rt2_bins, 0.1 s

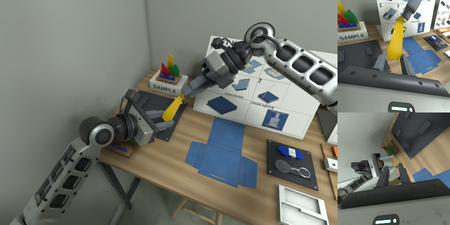R 496 -60 211, -8 73 -68, 49 -57 -66, 26. L 463 15 132, 57 -70 -42, -79 -60 -7, 39. Base. Head 0 46. Camera 120 0 516, 69 0 -72, 1 -100 0

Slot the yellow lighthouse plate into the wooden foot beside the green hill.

0 127 135 122 127 129 129 194 128 128 128 128 128 128 188 128 128 128 128 128
